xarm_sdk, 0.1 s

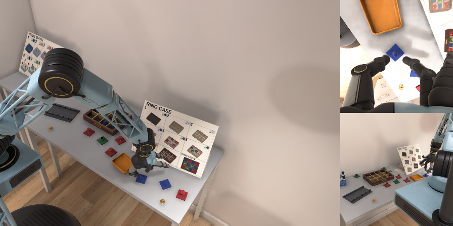R 472 -443 869, 11 9 -99, 89 -45 6, 33, tips 0 -29 176, 30 125 157, 0 27 178, -30 125 157. Camera -209 -905 1987, 67 35 -65, 54 -83 11
arm.set_servo_cartesian([472.3, -442.6, 869.3, 176.5, -7.3, 63.4])
arm.set_gripper_position(186)
arm.move_thumb(0.0, -29.2, 175.9)
arm.move_index(30.3, 124.6, 157.0)
arm.move_middle(0.0, 27.3, 178.0)
arm.move_ring(-30.3, 124.7, 156.7)

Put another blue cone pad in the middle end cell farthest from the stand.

arm.set_servo_cartesian([472.2, -441.4, 864.1, 176.4, -7.3, 63.4])
arm.set_gripper_position(172)
arm.move_thumb(0.0, -27.2, 175.9)
arm.move_index(30.3, 123.9, 156.7)
arm.move_middle(0.0, 25.4, 178.0)
arm.move_ring(-30.3, 125.2, 156.6)
